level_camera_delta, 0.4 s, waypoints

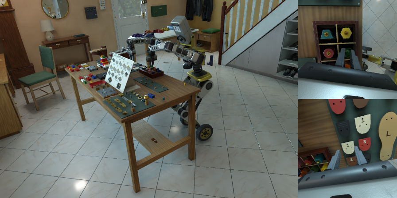R -241 688 2355, 1 100 0, -55 0 84, 42. L -34 730 2238, -9 95 29, 95 -1 31, 17. Base. Camera 1609, -4 45 89, 100 8 0

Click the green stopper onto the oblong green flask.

R500500500 L502513499500500500483 B500500500
